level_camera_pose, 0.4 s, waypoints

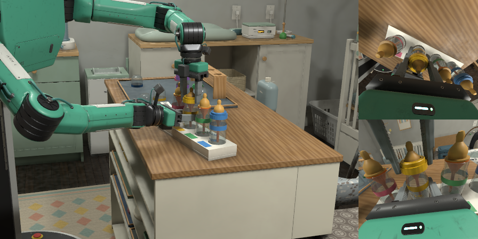R 48 470 1548, 88 14 46, 47 -1 -88, 50. L 43 409 1546, 1 100 0, 70 -1 -71, 52. Base. Camera 1385, 0 30 95, 100 -1 0
R512618637588514546547499412050 L511602636501600500570499429052 B500500500

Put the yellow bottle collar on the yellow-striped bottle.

R512618637588514546547500412040 L511603636501600500491501400043 B500500499
